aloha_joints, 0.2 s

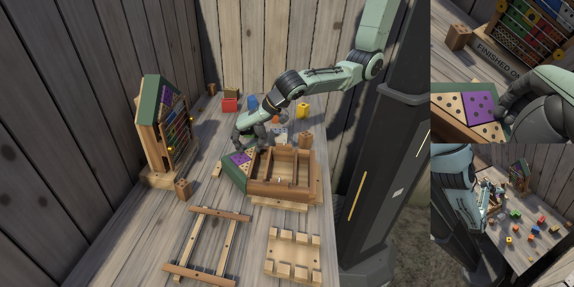R joints -98 -2 103 -27 -75 48, 93 472 95, 0 0 -100, 63 78 0, 36, tips 19 28 148, 31 84 149, 8 84 150, -13 49 78. Torso joints 831. Base. Camera -517 806 637, 76 -26 -59, -39 -92 -10
[-1.706, -0.031, 1.790, -0.471, -1.313, 0.832, 0.32, 0.019, 0.028, 0.148, 0.031, 0.084, 0.149, 0.008, 0.084, 0.150, -0.013, 0.049, 0.078, 0.831, 0.000, 0.000, 0.000]

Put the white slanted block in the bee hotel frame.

[-1.706, -0.029, 1.803, -0.470, -1.325, 0.825, 0.32, 0.019, 0.028, 0.148, 0.031, 0.084, 0.149, 0.008, 0.084, 0.150, -0.013, 0.048, 0.080, 0.831, 0.000, 0.000, 0.000]
